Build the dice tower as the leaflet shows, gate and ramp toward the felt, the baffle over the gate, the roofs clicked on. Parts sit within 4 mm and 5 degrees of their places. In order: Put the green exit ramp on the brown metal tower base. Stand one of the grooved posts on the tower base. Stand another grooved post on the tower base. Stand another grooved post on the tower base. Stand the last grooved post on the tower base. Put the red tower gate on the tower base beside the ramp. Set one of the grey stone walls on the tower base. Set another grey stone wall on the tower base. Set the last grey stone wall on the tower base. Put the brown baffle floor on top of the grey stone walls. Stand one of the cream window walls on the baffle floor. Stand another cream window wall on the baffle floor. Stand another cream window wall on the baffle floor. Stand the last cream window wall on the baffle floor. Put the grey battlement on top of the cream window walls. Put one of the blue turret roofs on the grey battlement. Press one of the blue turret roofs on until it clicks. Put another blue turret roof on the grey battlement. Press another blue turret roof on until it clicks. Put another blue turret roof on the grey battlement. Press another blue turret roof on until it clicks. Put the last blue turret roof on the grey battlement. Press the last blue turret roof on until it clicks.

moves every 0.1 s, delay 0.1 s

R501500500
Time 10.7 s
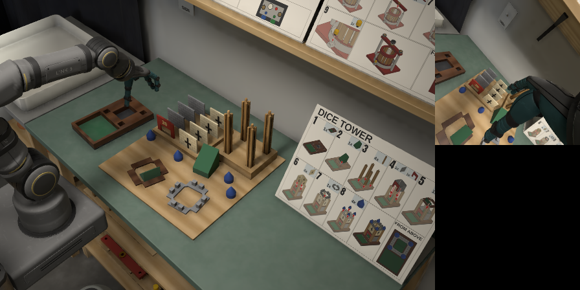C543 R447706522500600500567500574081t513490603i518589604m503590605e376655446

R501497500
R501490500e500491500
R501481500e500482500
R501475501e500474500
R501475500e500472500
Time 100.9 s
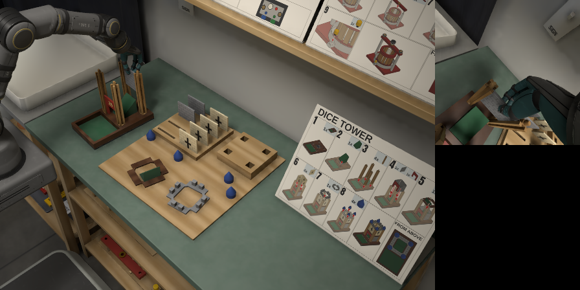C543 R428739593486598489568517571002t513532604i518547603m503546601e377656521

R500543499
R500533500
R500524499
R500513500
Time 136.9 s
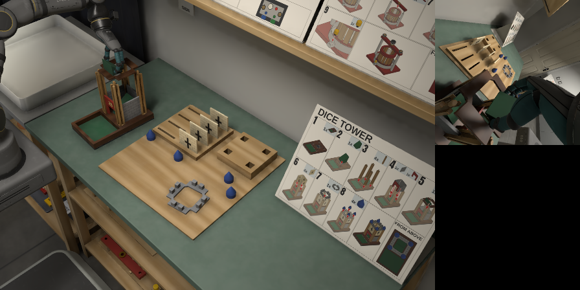C543 R416723582484597484566498425051t513506605i520569606m505569605e351669551

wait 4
R501501499500500501500
R501503499499499502500
R500506499
R500507500499499502500
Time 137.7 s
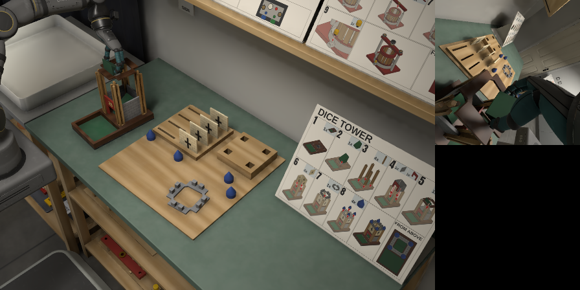C543 R416724582483597483566499425051t513506605i520569606m505569605e351669551

R500507500
R501507500
R501507499
R501507499
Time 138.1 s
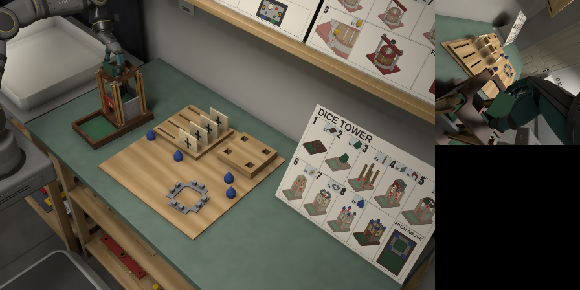C543 R416726582482597482567499425051t513506605i520569606m505569605e352670552

R501507499
hold
hold
hold
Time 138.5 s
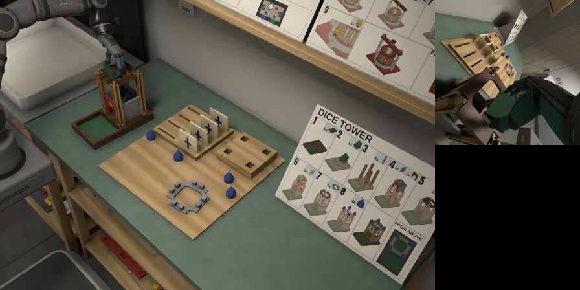C543 R416728582482597483567499425051t513506605i520569606m505569605e351670552

hold
R500508499
R500518500
R500531500t500521498m500488497
R500539500
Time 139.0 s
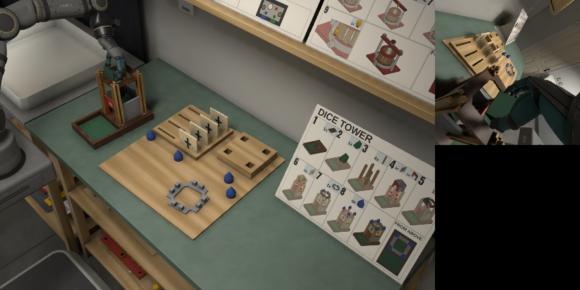C543 R416732582482597483567499425051t513506605i520569606m505569605e351672553

R501541499
R501538499
R501530499
R500522499
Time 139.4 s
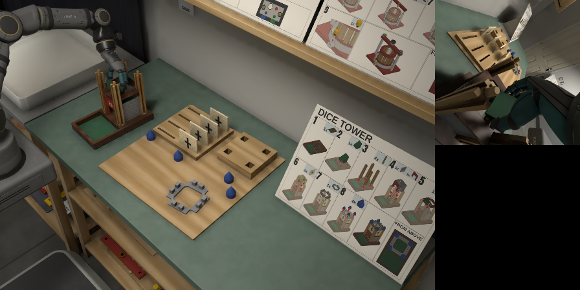C543 R416746582482597482567499425051t512506605i520569606m505569605e352676556

R500512499
hold
hold
hold
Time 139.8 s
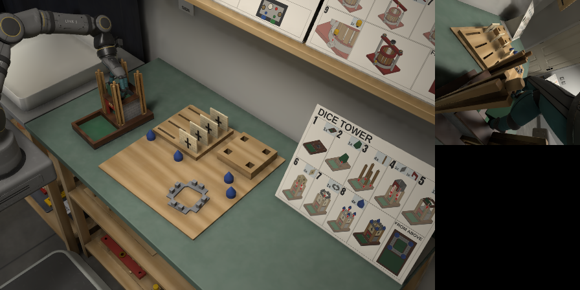C543 R416748582482597483567499425051t512506605i520569606m505569605e352677556

hold
R501501500t500510500i500495500m500494499
R501502500t501500500i500499500m500499500
R501501500t500499500i500501500m500501500
R501498499t500499500i500502500m500502500
R501491499t500499500i500503500m500502500
R501481499t500498500i500503500m500503500
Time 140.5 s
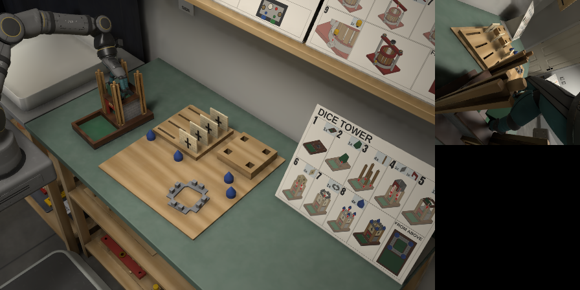C543 R416748582482597483567499425055t512503605i520571606m505571605e352677556

R500468499t500493500i500509500m500510500
R500458500m500509500
R500451500t500497500
R501448500
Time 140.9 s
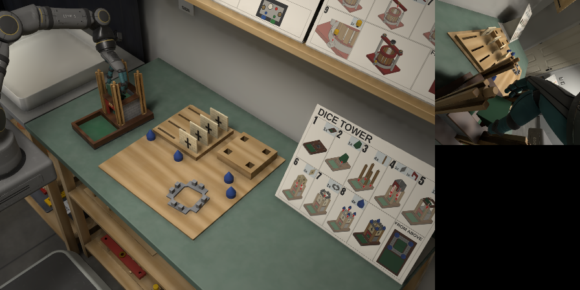C543 R416738582482597483567499426070t512497605i520579606m505579605e351673554

R501452499
R501459499
R500474499
R501486499
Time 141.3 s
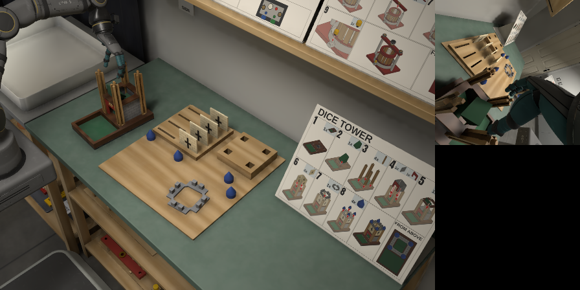C543 R416722582482597483567499426070t512498605i520580606m505580605e352669551

hold
hold
hold
hold
B500497500
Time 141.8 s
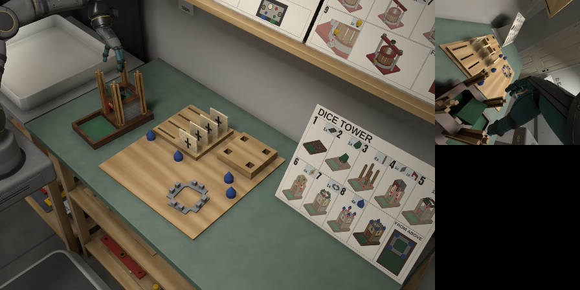C543 R416721582482597483567499425070t512498605i520580606m505580605e352669551

B500487500
B500473500
B500459500
B500447500
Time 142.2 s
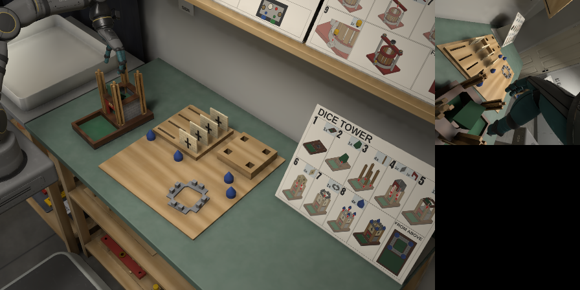C543 R423721576482597482567499425070t512498605i520580606m505580605e359669544

B500439500
B500434500
B500434499
B500436499
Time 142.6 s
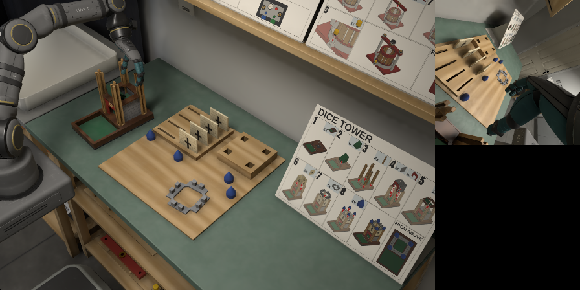C543 R438721560482597483567499425070t512498605i520580606m505580605e376669526

B501444500
B501454500
B500467500
B500482500
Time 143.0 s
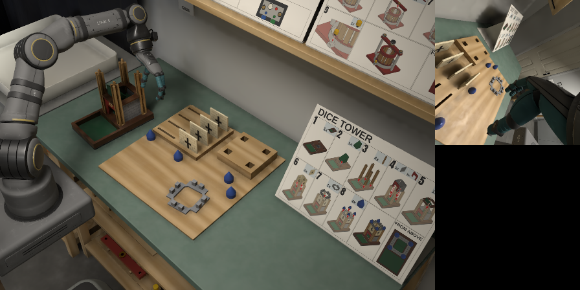C543 R454721545482597483567499425070t512498605i520580606m505580605e390669512

R498500501500500499500
R498500502
hold
hold
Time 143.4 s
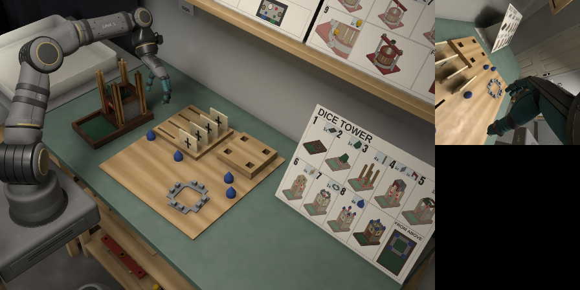C543 R455721543483597483567499425070t512498605i520580606m505580605e390669511

hold
hold
R501500499500499500500i500501500m500499500
R505503499501495500500t501505500i500496500m500494500
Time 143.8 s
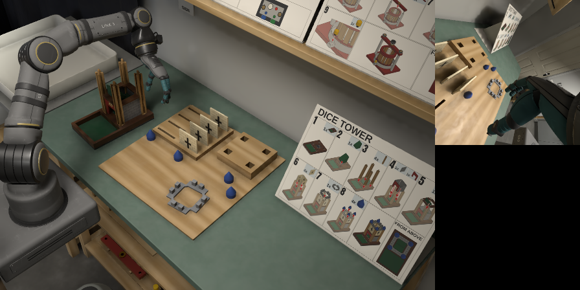C543 R455721543483597483567499425070t512498605i520580606m505580605e390669511

R510506499501489499500t501511500i500490500m500488500
R515511498502481498500t500511500m500488500
R519514498503474497500t500510499i500491499m500488500
R520516497504468497500t500510500i500490500m500488500
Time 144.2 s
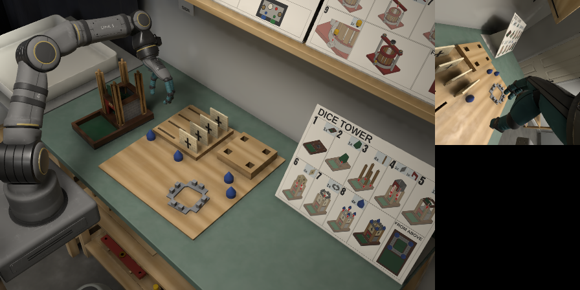C543 R460725542488598482581499441044t513510604i520569605m505565605e389666510

R520516497505465497500t500510500i500489500m500490500
R519516497505463498500t500510500i500493500m500495500
R518516497506462498500t500503500i500494500m500497500
R517516497506462499500t500504500
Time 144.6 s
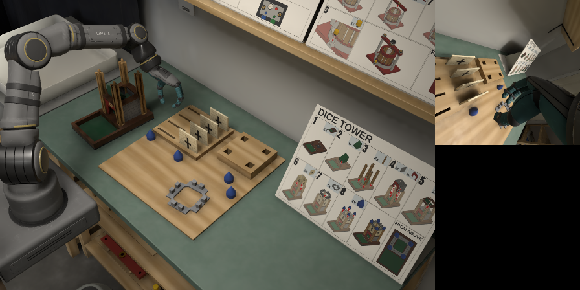C543 R466730542497599484597499478027t513519605i520559606m505558605e386659503

R517517497507462499500t500501500m500498500
R516518497506462500500t501509498i499495499m500496499
R516518497506462501500t500502500i500499500m500501500
R515520497506462502500m500501500
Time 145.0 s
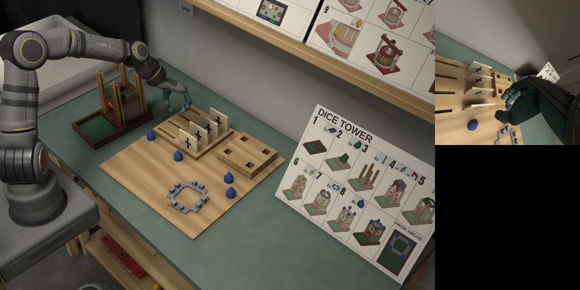C543 R471735541502599489599500515019t513524604i520555605m505555605e389654495

R514521497506463502500
R513522498506464503500i500501500
R512523498505465503500t500499500
R510522498505469503500
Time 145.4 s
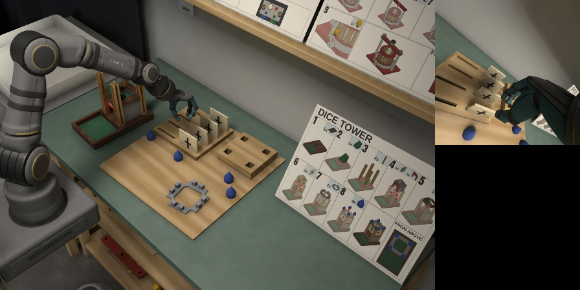C543 R474743541502600495585501553022t513522605i520557606m505557605e401652487

R508521498504473502500
R505518499504481502500
R503516500503488501500
R501511501502494501500
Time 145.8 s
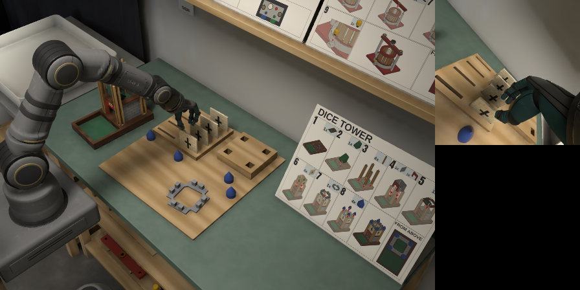C543 R476750540501600499569500573023t513521605i520557605m505557605e414654478

hold
hold
hold
hold
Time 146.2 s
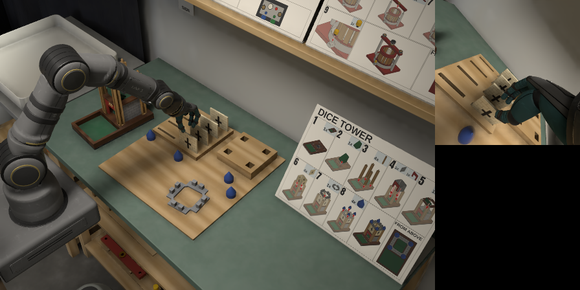C543 R476751541500600500568500574023t513521605i520557605m505557605e416655478

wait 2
R501511499t500505500i500495500m500496500
R501520499t500504499i500498499m500499499
R501526499t500502500i500498500m500499500
R501524500t500501500i500499500m500499500
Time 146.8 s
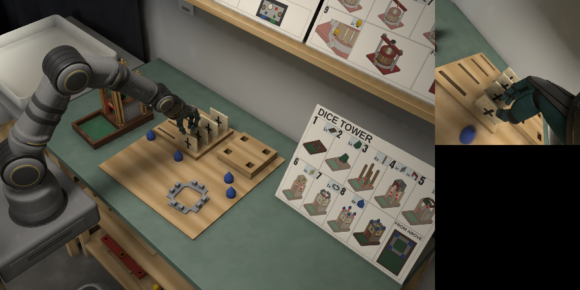C543 R476757541500600500568500573017t513525604i520554605m505555605e418657479

R500516500t500505499i500497500m500497500
Rt500499500i500499500m500499500
Rt500503499i500498499m500499499
Rt500499500i500500501m500499500
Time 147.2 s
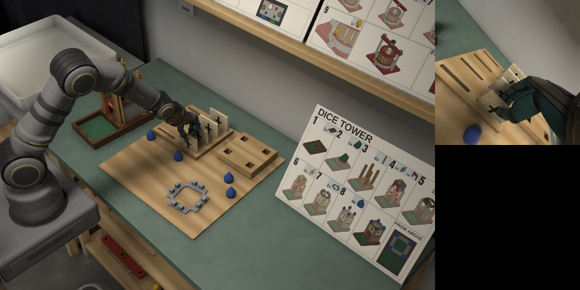C543 R476760541500600500568500573013t513527604i520552605m505553604e420659480

R500500500t500502500i500499500
Rt500506499i500497499m500498500
Rt499503500i498495498m499496498
Rt500504500i498496499m499496498
Rt500504500i499496498m499496498
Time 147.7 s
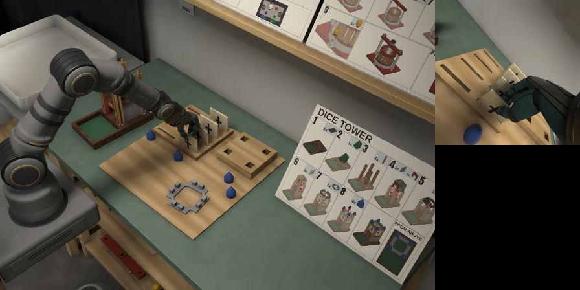C543 R476760541500600500568500573006t513530604i518548604m505549603e420659480

Ri499495498m499496498
Rt501506499m499496498
Rt501507498m500496498
Ri499496498m500496498
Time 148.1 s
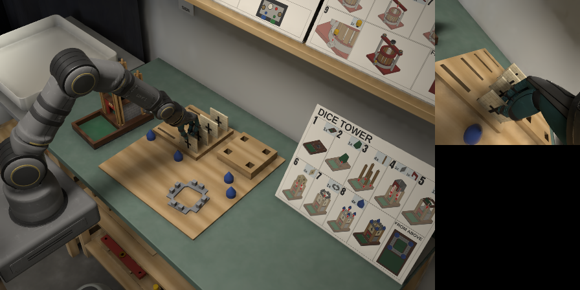C543 R476760541500600500568500573002t513532604i518547603m504547602e420659480

hold
Ri500495498
hold
hold
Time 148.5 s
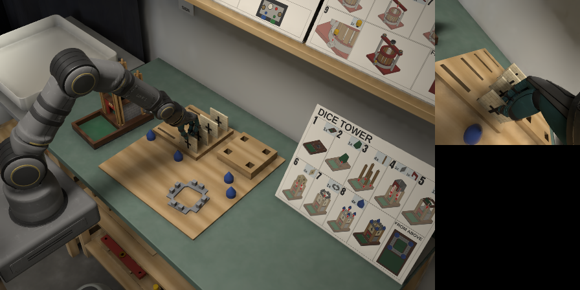C543 R476760541500600500568500573002t513532604i518546603m503546602e420659480

R501495500
R501489500
R501479500
R500472501
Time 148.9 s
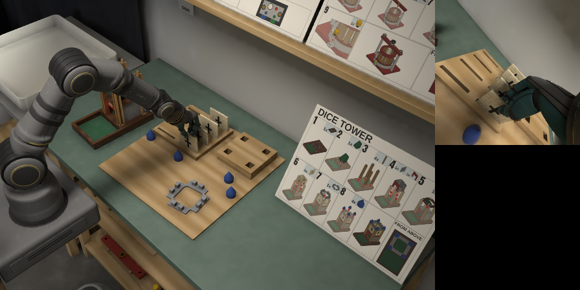C543 R476757541500600500568500573002t513531604i518546603m503546602e419658479

R496465504
R492458509500500501500
R484450517
R478442524499501502500
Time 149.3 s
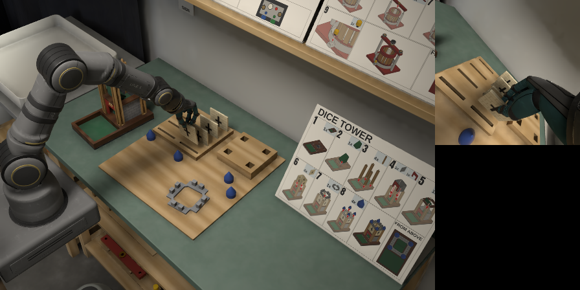C543 R474745543500600500568500573002t513531604i518546603m503546601e412653478

R471439531499501502500
R467438536499502502500
R463442540499501502500
R460445544498501503500
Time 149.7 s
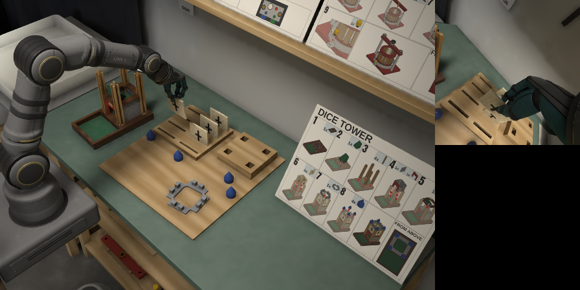C543 R464726554498600499569502573002t513531604i518546603m503546601e401649478

R457450547498501503500
R455456550498502503500
R452463552
R450471554499502502500
